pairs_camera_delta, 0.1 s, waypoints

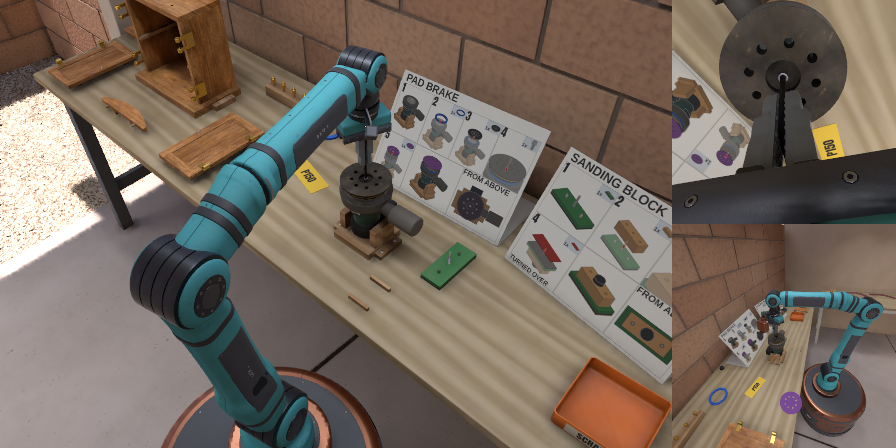R 64 -147 1311, 6 69 72, -92 32 -23, 5. Base. Camera 1084, -5 -70 -71

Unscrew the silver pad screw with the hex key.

position x=-2 y=+2 z=-1 rotation rx=-2.7 ry=-27.0 rz=-27.0 grip=-4 | base forward=+0 left=+0 turn_left=+0.0
